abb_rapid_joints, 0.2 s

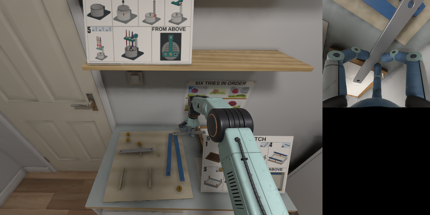R joints -2 60 56 0 58 0, 659 25 73, 1 0 -100, 100 4 1, 25, tips 0 -24 133, 14 12 130, -14 12 130. Torso joints 307. Base. Camera 56 210 771, 78 1 -63, 1 -100 0
MoveAbsJ [-2.2,60.3,56.1,-0.3,57.5,-0.2], vmax, fine, tool0;
g_MoveTo 24.5;
Set_thumb [0.0,-24.0,132.6];
Set_index [14.2,11.7,130.3];
Set_middle [-14.2,11.8,130.2];
Set_torso [306.9];
Set_base [0.0,0.0,0.0];

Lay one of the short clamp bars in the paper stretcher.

MoveAbsJ [-2.3,60.3,56.1,-0.4,57.5,-0.1], vmax, fine, tool0;
g_MoveTo 10.0;
Set_thumb [0.0,-15.5,128.4];
Set_index [10.9,6.1,127.0];
Set_middle [-11.0,6.1,127.0];
Set_base [0.0,-21.2,0.0];
